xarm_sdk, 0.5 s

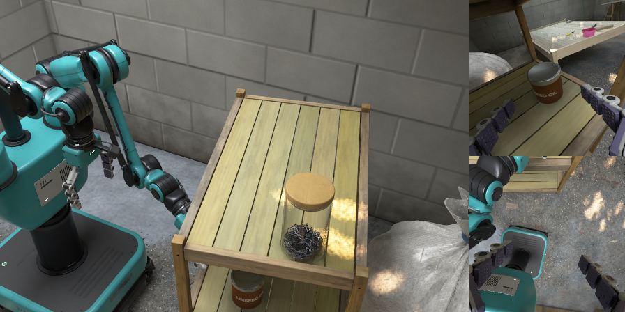R 442 -171 286, 0 0 -100, 0 -100 0, 116. L 757 -72 91, 87 -30 -39, -33 -95 0, 116. Camera 1157 -829 1123, -34 70 -62, 90 44 0
right.set_servo_cartesian([442.5, -171.3, 285.7, -180.0, 0.1, 0.0])
right.set_gripper_position(850)
left.set_servo_cartesian([757.0, -71.6, 90.6, -179.4, -67.0, -19.6])
left.set_gripper_position(850)

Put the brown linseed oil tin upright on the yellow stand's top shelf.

right.set_servo_cartesian([442.6, -171.2, 285.7, -180.0, 0.0, 0.0])
left.set_servo_cartesian([789.1, -81.6, 78.3, -179.6, -67.1, -19.5])
